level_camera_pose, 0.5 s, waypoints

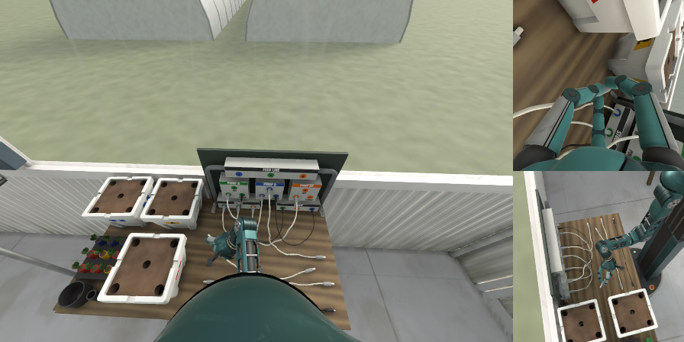R -189 785 289, -67 67 32, -5 -47 88, 14, tips 0 2 151, 17 10 152, -21 12 155. Base. Camera 1694, 0 74 67, 100 0 0
R453696322433567532495453588014t500500500i500500500m500500500 B500500500

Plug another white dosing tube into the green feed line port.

R445713315433574505461459583011t500513491m527485485
